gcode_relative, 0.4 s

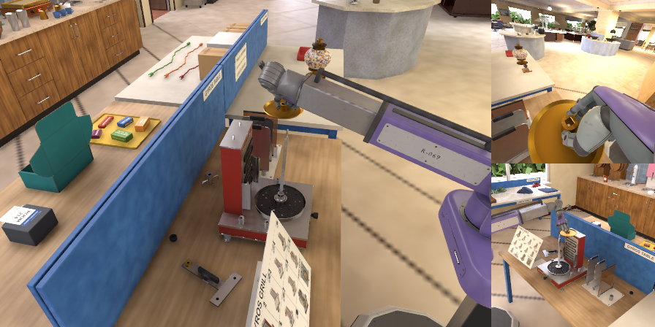R 657 -335 481, 29 -40 -87, -81 -59 0, 23, tips 15 27 122, 24 65 123, 6 64 123, -8 28 65, -17 31 57. Base. Camera 537 760 1021, 19 -79 -59, -97 -23 -1

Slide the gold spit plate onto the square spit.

G91 G1 X-17.1 Y60.9 Z-3.5 A0.0 B0.0 C0.0 S7.7
